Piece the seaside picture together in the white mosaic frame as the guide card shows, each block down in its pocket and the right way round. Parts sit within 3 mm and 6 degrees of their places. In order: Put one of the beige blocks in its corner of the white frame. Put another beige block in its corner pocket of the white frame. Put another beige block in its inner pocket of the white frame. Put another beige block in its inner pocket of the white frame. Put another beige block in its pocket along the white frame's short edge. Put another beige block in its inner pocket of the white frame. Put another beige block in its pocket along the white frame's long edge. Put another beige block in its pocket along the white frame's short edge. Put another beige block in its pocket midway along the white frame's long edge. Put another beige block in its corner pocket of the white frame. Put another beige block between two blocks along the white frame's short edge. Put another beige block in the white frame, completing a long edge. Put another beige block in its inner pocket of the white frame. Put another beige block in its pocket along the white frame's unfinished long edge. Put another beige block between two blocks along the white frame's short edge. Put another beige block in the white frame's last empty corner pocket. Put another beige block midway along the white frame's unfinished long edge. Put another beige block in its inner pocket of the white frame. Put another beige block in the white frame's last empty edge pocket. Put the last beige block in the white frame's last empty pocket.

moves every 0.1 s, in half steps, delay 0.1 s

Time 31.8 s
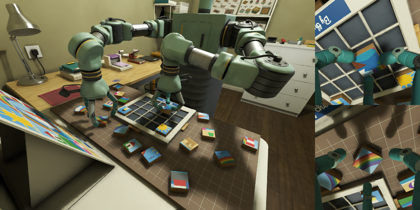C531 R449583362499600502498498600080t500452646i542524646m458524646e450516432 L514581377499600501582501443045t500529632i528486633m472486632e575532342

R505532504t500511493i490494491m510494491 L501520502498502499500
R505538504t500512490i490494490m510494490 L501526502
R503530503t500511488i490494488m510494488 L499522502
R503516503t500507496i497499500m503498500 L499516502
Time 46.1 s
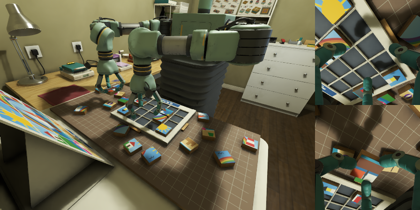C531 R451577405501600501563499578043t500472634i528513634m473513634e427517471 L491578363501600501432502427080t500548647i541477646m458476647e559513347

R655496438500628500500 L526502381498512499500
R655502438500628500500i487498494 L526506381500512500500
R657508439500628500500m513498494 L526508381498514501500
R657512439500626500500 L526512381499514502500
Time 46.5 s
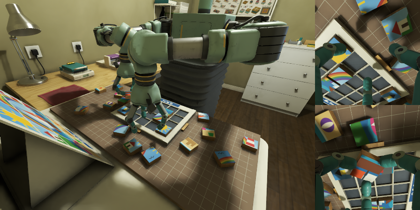C531 R472577396501600501596499528043t500472634i528513634m473513634e435524452 L494578346501600501428502431080t500548647i541477646m458476647e564512344

R643516445501614498500t500502500e589548399 L525514393498512501500
R615520456498594499500e577534422 L521520412498510499500
R577520470498566499500e552518450 L515518442
R541514487m513498494 L506510471
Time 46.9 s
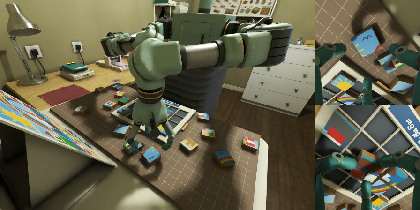C531 R499579386501600500590499457043t500472634i528513634m473513634e450532435 L499581326501600501422502437080t500548647i541477646m458476647e566512344

hold
Ri486498494
hold
R501496502
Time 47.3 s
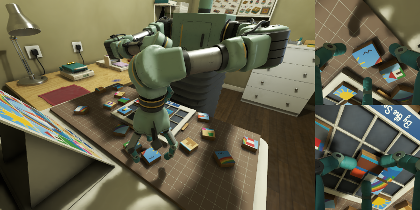C531 R504582384501600500582499443043t500472634i528513634m473514634e453533432 L499583322501600501421501438080t500548647i541477646m458476647e565514344

L501498502
R501498502500502500500t500501499
L501498504
Rm514499494
hold
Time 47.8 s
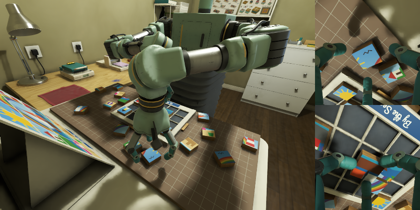C531 R504582384501600500582499443043t500472634i528514634m472514634e453533432 L499583322501600500421501438080t500548647i541477646m458476647e565514344

Rt500501500
hold
Ri486498494
hold
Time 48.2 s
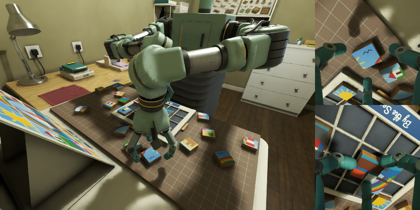C531 R504582384501600500582499442044t500472634i528514634m473514634e453533432 L499583322501600500421501438080t500548647i541477646m458476647e565514344

R499498502 L499500504t500496500i496502500m504502500
R499508504499500498500 L500514506502502501500t500490493i489505491m511506491
R498518508497500495500 L500530508t500488490i489505490m511506490
R498524508 L500534506t500488488i490506488m510506487
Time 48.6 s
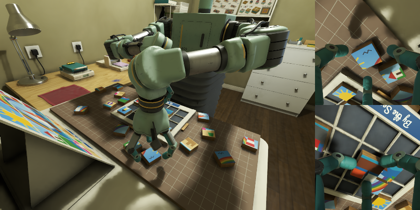C531 R504582384501600499582499442044t500472634i528514634m473514634e453534432 L499584322501600501421501438072t500544646i538479645m462478646e565514344

R498522506 L501528504t500492495i499501500m501500500
R499516504498500499500i486499494 L501514502t500497501i495503500m504502500
R499512502 L501506502t500502501i499501497m501501497
Lt500502498
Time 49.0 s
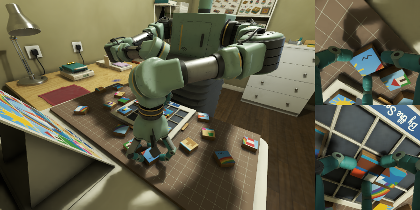C531 R504586384503600498582496442044t500472634i528514634m473514634e452537434 L499589322501600501421502439050t500532637i529484638m471483638e565517344

Ri485498493 Lt500500496i503498501m497498501
R501500502 L501498504t500498498i499500501m501500501
Lt500497501i493503497m507503497
Rt501500500i486499494 Lt500493499i487507492m513507492
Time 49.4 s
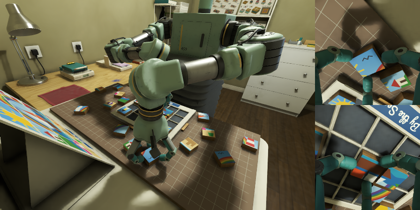C531 R504587384503600498582496442044t500472634i528514634m472514634e452538434 L499589322501600501421502439051t500533634i529483636m470483636e565518344

Lt500493498i488507492m513507492
Ri485499493m514499494 Lt500496499i491503496m509503496
Lt500499499i493501497m507501497
R499498504 Lt500499500i494500498m506501498
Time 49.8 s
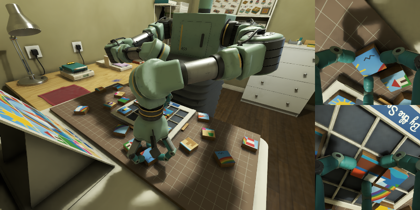C531 R504587384503600498582496442044t500472634i527514634m472514634e452538434 L499589322501600501421502439046t500530635i528487633m472486634e565518344

Ri486499494 Lt500501500i495500498m505500498
Rt500503499i489495495m512495495 Li497499499m504499499
Lt500502500m503499499
Lt500502501i498499500m502499500
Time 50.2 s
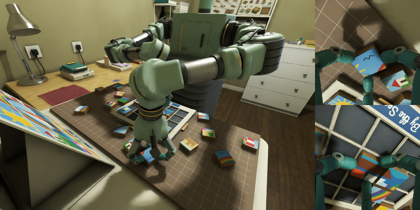C531 R504587384503600498582496442043t500473634i527514634m472514634e452538434 L499589322501600501421502439047t500531635i528486633m472485634e565518344

Lt500499500i496501498m504501498
Li495502498m505502498
Ri494498498m506498498 Lt500495498i492504496m508504496
Rt500499500i499500500m501500500 Lt500494498i489505495m511505495
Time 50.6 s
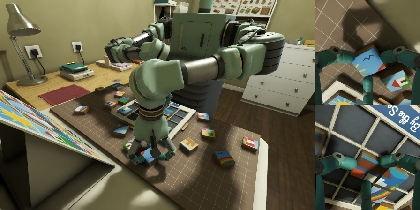C531 R504587384503600498582496442043t500473634i528514634m472514634e452538434 L499589322501600501421502439047t500531635i528486633m472485634e565518344

R499494504t500498500i501501502m499501502 Lt500494498i488505495m512505495
R499490504t500497500i503501504m497501504
R501480502t500496500i504502506m496502506
R501468502t500494503i507504510m493504510
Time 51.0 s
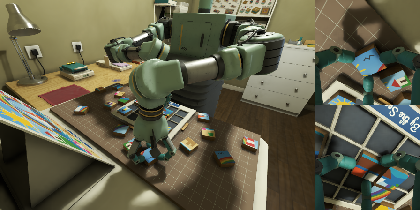C531 R503587385503600498582496442047t500471634i529515637m470515637e452538434 L499589322501600501421502439045t500530635i528486633m472486634e565518344

R494462507t500489510i512508508m488508508 L501496502
R480466513500498500500t500483512i510508506m490508506 L501492502
R454474524i506505502m495505502 L501478502
R429480536500494500500 L501456502
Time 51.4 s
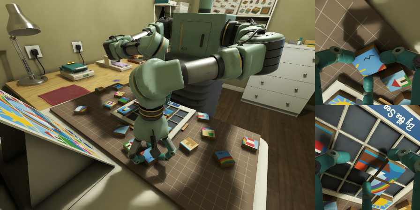C531 R502582385503600498582496443075t500457645i541522646m459522646e451535434 L499589322501600501421502439045t500530635i528486633m472486634e565517344

R410484547501494502500m500501500 L501442511500508500500i488504494
R400486550501492502500 L500442527500524500500
R397492554501492502500 L502454552500550500500
R395496553501492502500i500501500 L503468576498578499500
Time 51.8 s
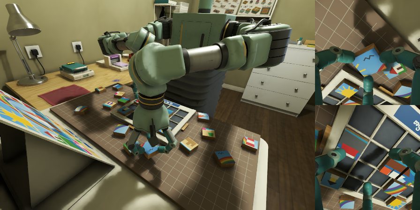C531 R488579392503600499584497446080t500452647i542523646m459524646e442531443 L499581324501600501417502444045t500530635i528486633m472486634e566513344

R395502553501492502500 L504480595500600500500m513504494
R397506554499492502500 L505488606500612500500
R407512548499494502500 L505496612500616500500e500494500
R424520541500494500500 L505502612500618500500e493498502
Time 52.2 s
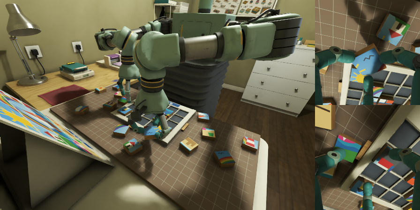C531 R473580399502600499586498449080t500452647i541524646m459524646e433529458 L499578336501600500401501486045t500530635i528486633m472486634e568508343

R449520527 L504510601500606500500e488498505
R473514515502498501500 L503516582500586500500e484504506
L504516557500560500500e484506506
L503510532e491504504
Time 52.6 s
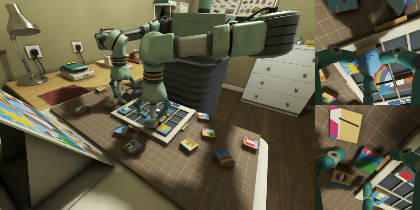C531 R462583404502600499587498451080t500452647i541524646m459524646e430530467 L499580354501600498413502549045t500530635i528486633m472486634e567507343

Li487504494e493506502
hold
L502498501502500501500
hold
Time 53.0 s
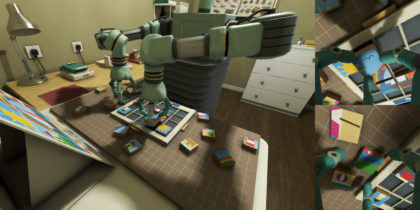C531 R462583404502600499587498451080t500452647i541524646m459524646e429530467 L499581357501600498418502557045t500530635i528486633m472486634e567508344

Li487503494
Lm513503494
hold
L504496501t500496499
R502498499
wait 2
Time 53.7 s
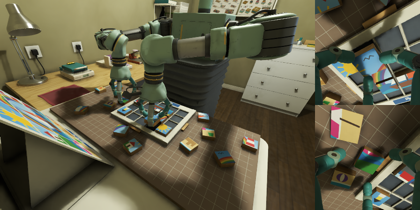C531 R462583404502600499587498451080t500452647i541524646m459524646e430530467 L500581357501600499418501557045t500529635i527486633m472485634e567508343

hold
R501496502 Lm514503494
hold
R501498502t500504500i497498500m504498500 L502498501
R504514499t500510493i490494491m510494490 L502508499500502500500
R505530497t500512490m510494490 L502518499499504498500
